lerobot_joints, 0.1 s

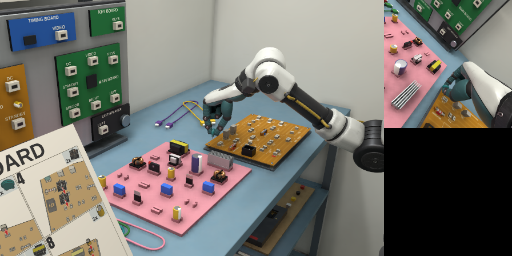R joints 23 26 109 16 -84 16, 544 -365 70, 10 -2 -100, 98 -18 10, 0, tips 15 39 124, 16 54 126, 7 45 63, -10 43 56, -22 42 51. Torso joints 280. Base. Camera 420 589 489, 17 -90 -40, -98 -20 3
{"j1.pos": 23.1, "j2.pos": 25.6, "j3.pos": 108.8, "j4.pos": 16.5, "j5.pos": -83.9, "j6.pos": 16.3, "grip.pos": 0, "thumb_x.pos": 14.8, "thumb_y.pos": 38.6, "thumb_z.pos": 124.1, "index_x.pos": 16.2, "index_y.pos": 54.4, "index_z.pos": 125.5, "middle_x.pos": 6.6, "middle_y.pos": 44.9, "middle_z.pos": 62.5, "ring_x.pos": -10.0, "ring_y.pos": 43.2, "ring_z.pos": 55.5, "little_x.pos": -21.9, "little_y.pos": 41.6, "little_z.pos": 51.0, "t1.pos": 280.3, "forward.pos": 0.0, "left.pos": 0.0, "turn_left.pos": 0.0}

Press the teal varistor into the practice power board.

{"j1.pos": 19.9, "j2.pos": 27.1, "j3.pos": 108.9, "j4.pos": 12.0, "j5.pos": -83.0, "j6.pos": 24.4, "grip.pos": 0, "thumb_x.pos": 16.1, "thumb_y.pos": 50.6, "thumb_z.pos": 119.9, "index_x.pos": 18.2, "index_y.pos": 42.4, "index_z.pos": 120.2, "middle_x.pos": 6.6, "middle_y.pos": 44.9, "middle_z.pos": 62.5, "ring_x.pos": -10.2, "ring_y.pos": 43.5, "ring_z.pos": 55.3, "little_x.pos": -21.5, "little_y.pos": 41.5, "little_z.pos": 51.1, "t1.pos": 280.3, "forward.pos": -0.1, "left.pos": 0.0, "turn_left.pos": 0.0}
